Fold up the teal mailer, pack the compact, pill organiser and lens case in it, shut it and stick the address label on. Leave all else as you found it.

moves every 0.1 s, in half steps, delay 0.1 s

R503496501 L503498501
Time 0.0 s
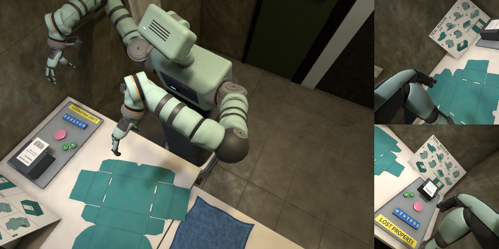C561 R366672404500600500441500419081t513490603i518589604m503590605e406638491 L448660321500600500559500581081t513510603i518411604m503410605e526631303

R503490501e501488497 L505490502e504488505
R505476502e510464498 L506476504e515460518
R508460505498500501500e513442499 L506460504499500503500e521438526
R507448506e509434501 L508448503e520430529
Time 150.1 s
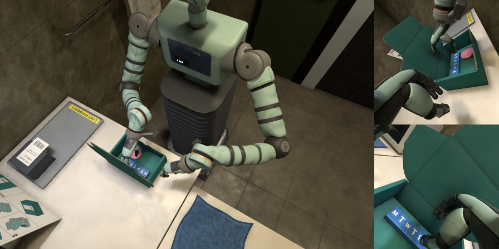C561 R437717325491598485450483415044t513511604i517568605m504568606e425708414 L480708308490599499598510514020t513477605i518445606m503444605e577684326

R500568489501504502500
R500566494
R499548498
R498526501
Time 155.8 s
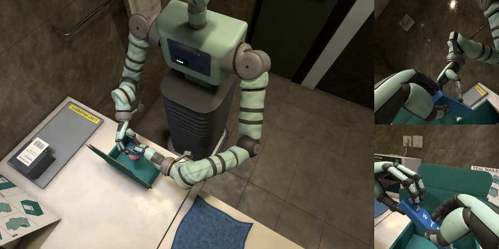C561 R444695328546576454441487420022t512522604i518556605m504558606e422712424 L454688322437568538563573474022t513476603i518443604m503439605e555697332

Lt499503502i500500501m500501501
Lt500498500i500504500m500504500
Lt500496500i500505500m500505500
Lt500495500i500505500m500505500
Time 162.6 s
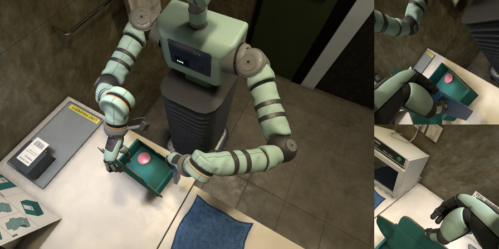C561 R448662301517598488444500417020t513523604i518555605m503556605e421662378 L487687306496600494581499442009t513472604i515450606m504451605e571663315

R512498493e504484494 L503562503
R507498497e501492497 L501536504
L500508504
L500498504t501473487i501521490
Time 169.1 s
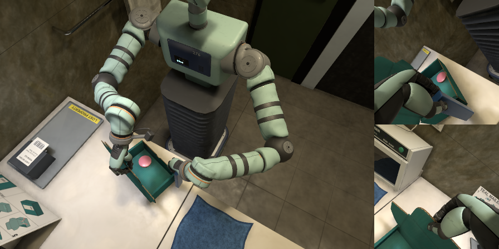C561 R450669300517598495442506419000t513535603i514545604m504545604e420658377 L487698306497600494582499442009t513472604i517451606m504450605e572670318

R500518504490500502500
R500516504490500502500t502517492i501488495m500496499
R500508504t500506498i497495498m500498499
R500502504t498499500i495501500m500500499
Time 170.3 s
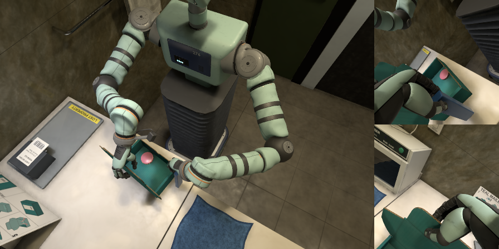C561 R450674300517598488442500419021t513523604i516557605m504556605e418663380 L487698306497600494582499442009t513472604i517451606m504450605e572670318

Ri501501500
Rm500501500 Lt505473488i500520491
hold
hold
Li501521489m500508495
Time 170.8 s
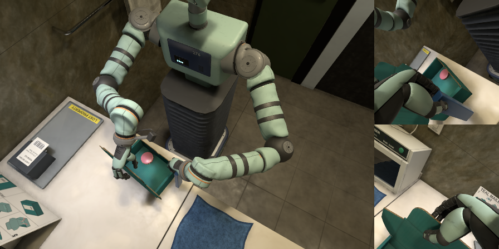C561 R450674300517598488442500419025t513520605i517558605m504558605e418663380 L487698306497600494582499442009t513473604i516451606m504451605e572670318

hold
Lt502472487m500507496
Li500520490m500506497
hold
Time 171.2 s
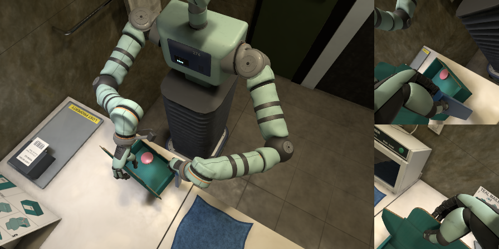C561 R450674300517598488442500419025t513520605i517559605m504558605e418663380 L487698306497600494582499442009t514473604i516451605m503452604e572670318

Li499519491
Li498518492
Li497516493
Li495512495m501509496
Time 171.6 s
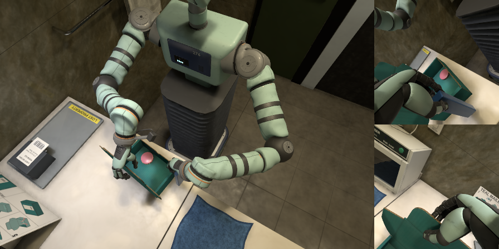C561 R450674300517598488442500419025t513520605i517559605m504558605e418663380 L487698306497600494582499442009t514473604i522452605m502450605e572670318

hold
R498496505t500504500i500498501m500498501 L501492502t504474488i499519491
R491496510505500509500t500504499i500499500m500500501 L503474501
R484498515513502518500t501513497i500493499m500497499 L506456500
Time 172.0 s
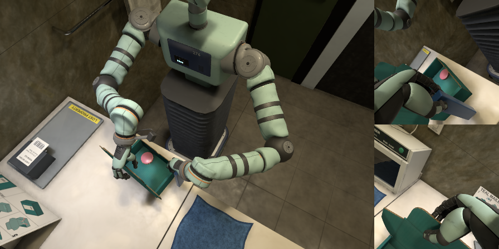C561 R450673300517598488442500419025t513521605i517558605m504558605e418663380 L487698306497600494582499442009t513472604i518450606m502450605e572670318

R483498517517502523500t500502499i500498499m500499499 L507450497501498502500t503475489i501522489m501507497
R483498517517502523500t501509498i500493499m500496499 L509452496501494502500
R483500517517502523500t499495502i500501501m500499501 L512462498500486500500t501474489i501522490
R483498517517502523500t500502500i500498500m500499500 L515474499500478500500i498517493
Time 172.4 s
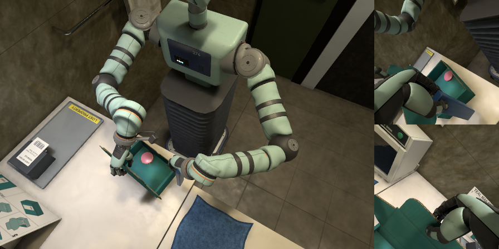C561 R446674303501600500441500420013t513529603i517553604m504556605e420660378 L489688305496600494583500444009t514473604i519451605m502451605e574664316

R483498517517502523500t499494501i500502500 L517486500502472499500
R483498517517502523500i500502500 L517492500503466501500t503473488i497515493
R483500517517502523500e504476494 L517494500503464501500i496513494m501509496
R483500517515502522500t500502501i500499501m500498501e500468494 L519496499502464499500
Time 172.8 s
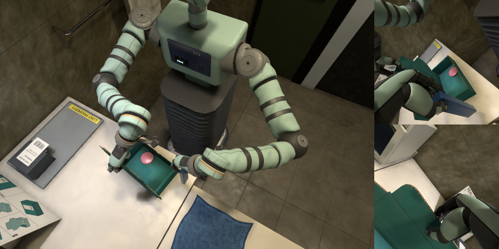C561 R441674306483598513439500420016t513526604i517554605m504555605e422656376 L493685304497600494593501463010t512473604i521452605m502450605e581662318

R490498512509502514500t500504500i500496500m500496500e499480498 L519496499502464499500i498516493
Rt500505500i500495500m500496500 L517494500503464501500
Rt500505500i500494500m500495500 L517494500503464501500
R500496504t500504500m500496500 L519494499500464500500i495513494e524494512
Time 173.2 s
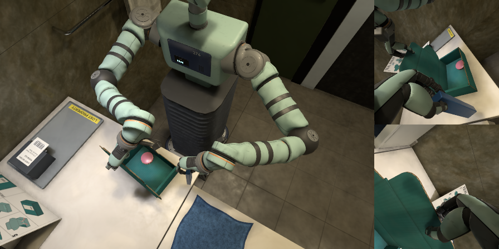C561 R439675308473594521438500421011t512528604i517551605m504552605e422652376 L497685303498600496600501490009t512473604i522452605m502450605e588659321

Rt500504500i500495500m500495500 L519494499500464500500
Rt500505500i500494500m500495500 L517494500503464501500
Rt500505500i500494500m500495500 L519496499502464499500t505474489i498518492
Rt500501500i500497499m500500499 L519494499502464499500
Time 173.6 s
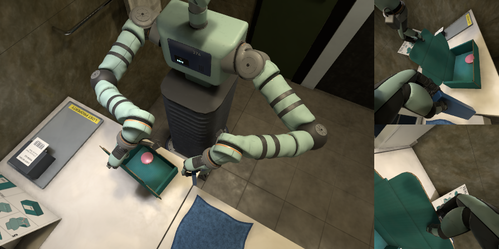C561 R439675308473594521438500421001t513532605i517546606m504546605e422652376 L501684303499600497598502518009t512472604i517450606m502450605e594657323

Rt501511495i500492496m500497498 L518494502503464501500
Rt503522489i499487493m500494496 L518494502502464499500
Rt504528485i498482491m500492496 L519494499502464499500
Rt504526487 L519494499502464499500
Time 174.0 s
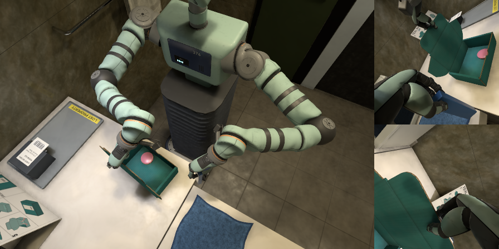C561 R439675308473594521438500421000t513534604i518544605m503545605e422652376 L506684302500600498589501545009t513472604i520451605m502450605e598652326

Rm501492496 L517494500502464499500
Ri498482491 L517494500500464500500
R500490506 L519496499501464502500
R504482509e496480500 L517494500503466501500
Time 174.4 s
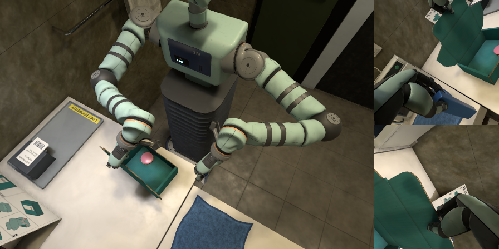C561 R439675308473594521438500421000t513534604i518544605m503545605e422652376 L510683301500600499573501568009t513472604i520451605m502450605e601648327

R504480509e495472498 L509494501502480499500
R504480509e496474500 L501496504
R504478509e497474499
R504478509e498474501
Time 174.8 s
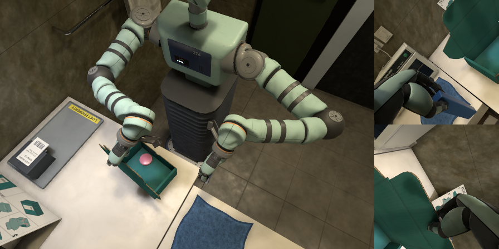C561 R439672309473594521438500421000t513534604i517544605m503545604e420647376 L512683301499600500561500579009t513472604i520451605m502450605e601646327

R504478509e498476501
R506476511e498474501
R506476511e497466503
R504470511e501458502
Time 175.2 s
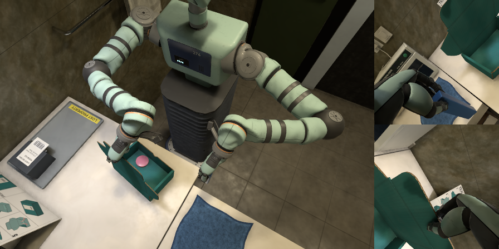C561 R440668311473594521438500421000t513534604i517544605m503544604e419640376 L512683301500600500562500579009t513472604i520451605m502450605e601646327

R505466513e500456504
R507466512e500456506
R506466511e505466502
R507466512e502472506
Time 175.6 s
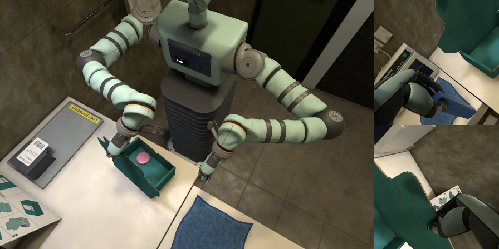C561 R442661312473594521438500421000t513534604i517544605m503544604e418630377 L512683301500600500562500579009t513472604i520451605m502450605e601646327

R505468513e504468505
R504468511e507462506
R507466512t502526487 Lt505474488i496518491m501510495
R507468512
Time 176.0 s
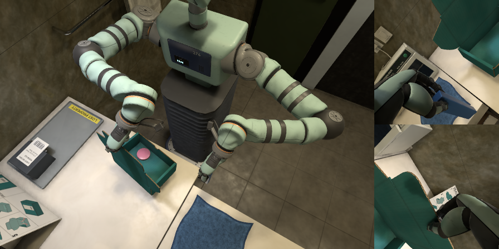C561 R443655314473594521438500421000t513534604i517544605m503544604e419622379 L512683301500600500562500579009t513472604i520451605m502450605e601646327

R503478507
hold
hold
hold
